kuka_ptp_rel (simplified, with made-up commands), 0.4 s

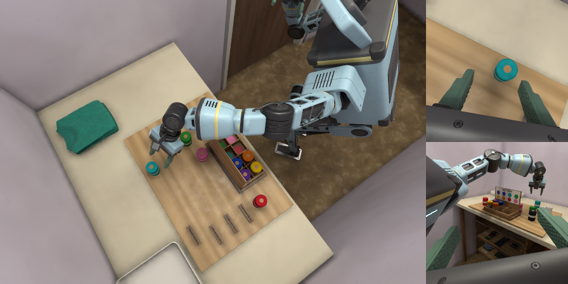R joints 67 7 -1 133 -78 85 -32, 371 -61 243, -12 99 2, 95 11 28, 110. L joints -12 131 22 55 -80 65 65, 600 700 150, 19 52 -83, 94 -34 -1, 64. Torso joints 278. Base. Camera 336 867 1051, 11 -31 -94, -93 -38 1

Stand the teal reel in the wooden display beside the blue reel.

L: PTP_REL {A1 -10.14, A2 1.76, A3 3.21, A4 -9.77, A5 4.54, A6 -4.09, A7 -5.51}
